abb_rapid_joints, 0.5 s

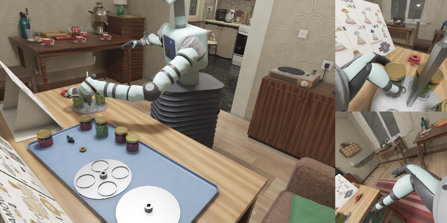R joints -48 28 53 138 109 -39 59, 274 -446 223, 72 63 -29, 63 -77 -11, 81, tips 13 -10 103, 18 89 104, 3 90 105. L joints 57 30 -37 66 94 -48 34, 640 39 73, -16 -71 -68, -98 22 -1, 66, tips 13 1 105, 18 -78 106, 3 -78 105. Torso joints 193. Base. Camera 617 1276 607, -34 -82 -45, -94 34 8
T_ROB_R: MoveAbsJ [-48.5,28.1,52.6,138.4,108.7,-38.9,58.8], vmax, fine, tool0;
T_ROB_R: g_MoveTo 80.6;
T_ROB_R: Set_thumb [12.6,-10.3,103.3];
T_ROB_R: Set_index [17.8,89.0,104.3];
T_ROB_R: Set_middle [3.4,89.6,105.3];
T_ROB_L: MoveAbsJ [57.2,30.1,-37.4,66.2,94.3,-48.1,33.6], vmax, fine, tool0;
T_ROB_L: g_MoveTo 66.2;
T_ROB_L: Set_thumb [13.2,0.8,104.6];
T_ROB_L: Set_index [18.0,-78.4,105.5];
T_ROB_L: Set_middle [3.2,-77.7,105.5];
Set_torso [193.4];
Set_base [0.0,0.0,0.0];

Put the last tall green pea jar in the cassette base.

T_ROB_L: MoveAbsJ [57.8,31.9,-37.2,68.3,94.8,-49.6,35.9], vmax, fine, tool0;
T_ROB_L: g_MoveTo 70.5;
T_ROB_L: Set_thumb [13.3,3.3,104.4];
T_ROB_L: Set_index [17.9,-81.1,105.4];
T_ROB_L: Set_middle [3.2,-80.8,105.4];
Set_base [0.0,-0.2,0.0];
